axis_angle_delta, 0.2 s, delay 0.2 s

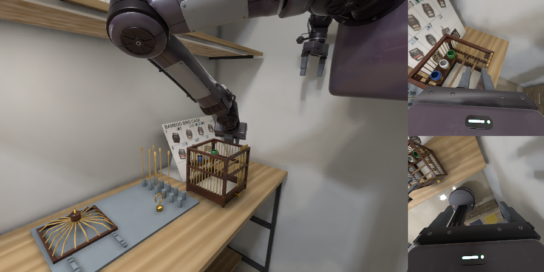R 438 -313 528, 0 0 -100, 0 -100 0, 110. L 488 49 254, 50 -57 -65, -75 -67 0, 24. Base. Camera -112 544 487, 83 -50 -27, -51 -86 4

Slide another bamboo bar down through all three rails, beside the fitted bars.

right position: 0.1 0.1 0.0
left position: 5.4 8.4 0.3; rotation: 0.00 0.01 1.00 13.8
base: 0.0 0.0 0.0
